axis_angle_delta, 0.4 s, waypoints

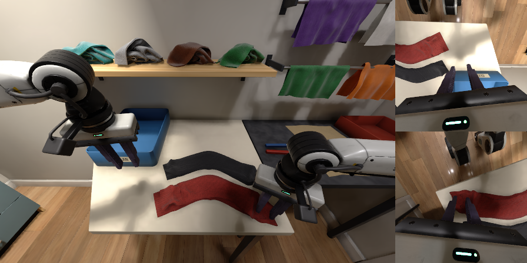R 325 -207 16, 1 0 -100, 48 88 0, 27. L 408 206 141, 16 3 -99, -16 99 0, 36. Base. Head 0 38. Camera 156 0 452, 79 0 -61, 0 -100 0

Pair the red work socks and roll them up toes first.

right position: -0.1 -0.1 -0.3; rotation: -0.96 0.25 0.15 0.3; gripper: 2.1
left position: 0.0 0.0 0.0
